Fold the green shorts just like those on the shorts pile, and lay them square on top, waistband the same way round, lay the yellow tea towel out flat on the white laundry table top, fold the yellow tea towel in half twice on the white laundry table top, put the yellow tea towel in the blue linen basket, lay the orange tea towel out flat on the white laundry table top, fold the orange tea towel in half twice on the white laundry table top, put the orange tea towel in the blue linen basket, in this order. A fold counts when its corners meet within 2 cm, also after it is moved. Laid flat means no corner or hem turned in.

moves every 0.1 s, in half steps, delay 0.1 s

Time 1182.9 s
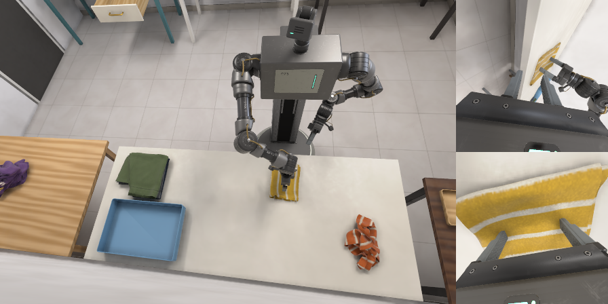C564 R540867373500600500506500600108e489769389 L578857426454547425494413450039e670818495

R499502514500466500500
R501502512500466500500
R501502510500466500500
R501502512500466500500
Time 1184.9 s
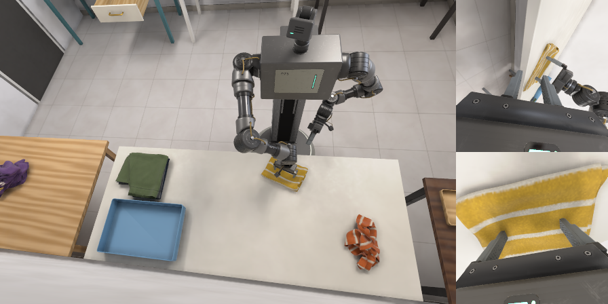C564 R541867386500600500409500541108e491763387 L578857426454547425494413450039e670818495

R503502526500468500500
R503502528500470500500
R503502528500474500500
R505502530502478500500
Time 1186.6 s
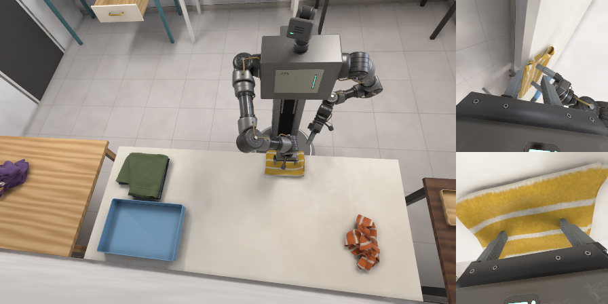C564 R543867400500600500400500507108e494763388 L578857426454547425494413450039e670818495

hold
hold
R500486502
R500470502500502500496
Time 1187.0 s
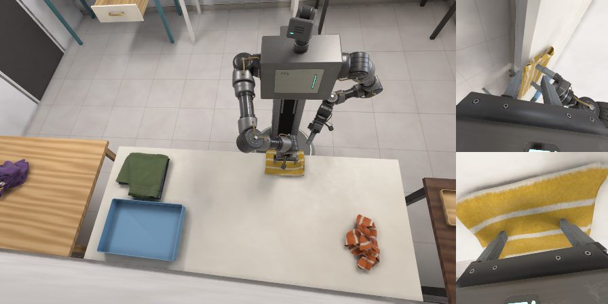C564 R543866401500600500400500507108e494763387 L578857425454547425494413450039e670818495

R498458500498510496500 L500500500500500502500
R494456503497518492491
R488462503495524490500
R482470504493526491495
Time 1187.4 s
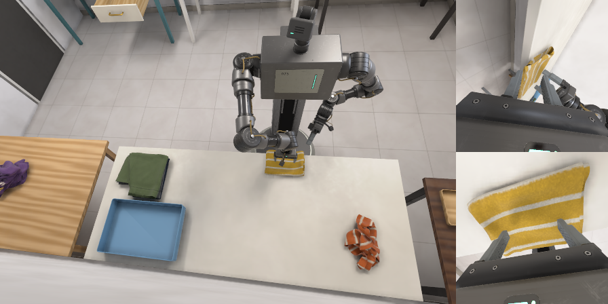C564 R542857401504600497402505518099e489757386 L578857425453546425494413450039e670817494

R475476507493528491500
R471478509493530491495
R467482509493530491500
R467484509493530489494
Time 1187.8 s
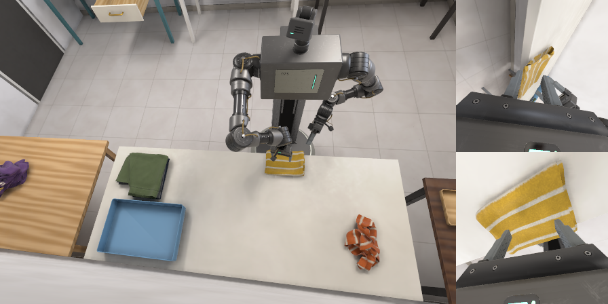C564 R536853403510599490408513538089e479756387 L578857425453546425494413450039e670817494

R467488509493530489500
R469492509493530491496e464502506
R471496511495528490500e469502507
R475498511495528488496
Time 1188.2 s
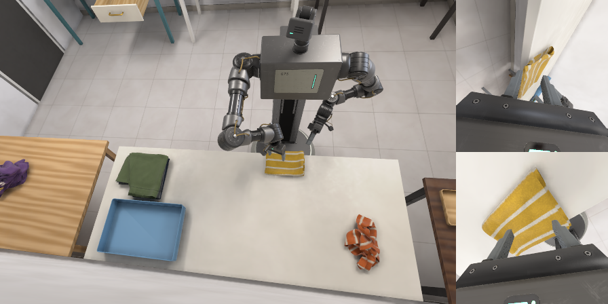C564 R529851405515597483420522556079e471756388 L578857425453546425494413450039e670817494

R477500510495528486500
R479500510496528484496
R479500510498528484500
R477500510496528484497
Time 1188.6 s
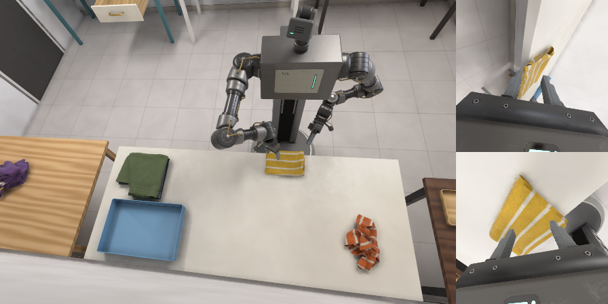C564 R525850407521595476436531570071e461760392 L578857425453546425494413450039e670817494

R477500512496528484500
R479500512496528484496
R479500512496528482500
R481500512496526482497
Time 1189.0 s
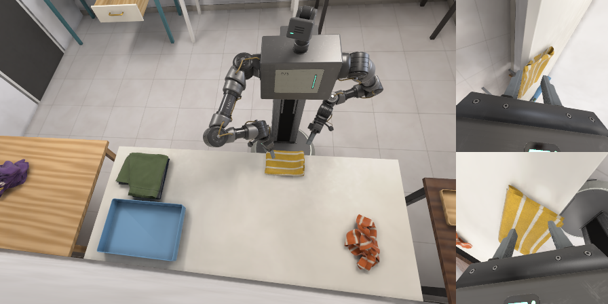C564 R520850409526591469456540581064e449766398 L578857425453546425494413450039e670817494

R481502514496526482500
R483500514496526484496
R487500515496528484500
R491498515498528482497
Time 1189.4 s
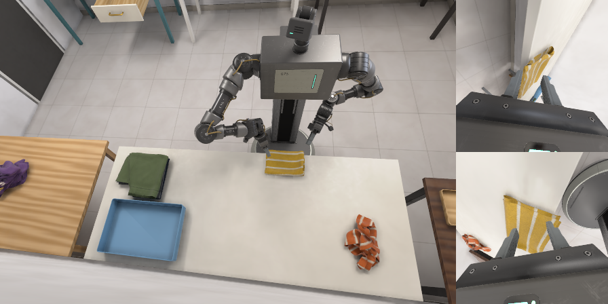C564 R517851412530587461478546586057e436776411 L578857425453546425494413450039e670817494

R492498517498526482500
R493498515496524484496e431590656
R497498512495522486500e450592666
R499496510495520488500e472584664
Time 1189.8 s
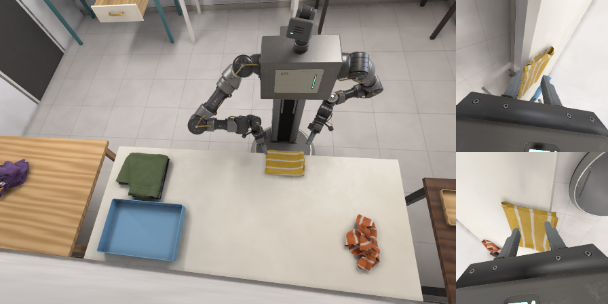C564 R515851416532583454499548588050e422793439 L578857425453546425494413450039e670817494

R501494506497518488500e494582665
R510492503495510488500
R518492502489502493500
R504498504488502499497e573584690
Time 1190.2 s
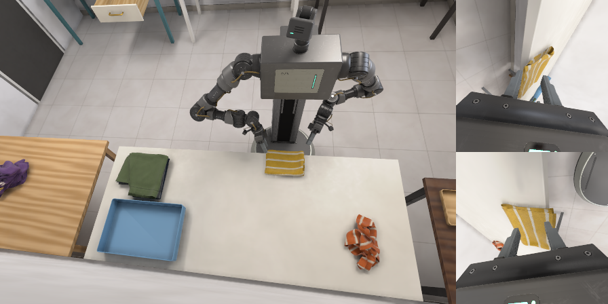C564 R517850418534579449509551586050e426810472 L578857425453546425494413450039e670817494

R489502507488504501500e578560677 L500500500
R493500507488502501500e579540647
R497500506486502501500e587530630
R499504514480502502500 L498502498
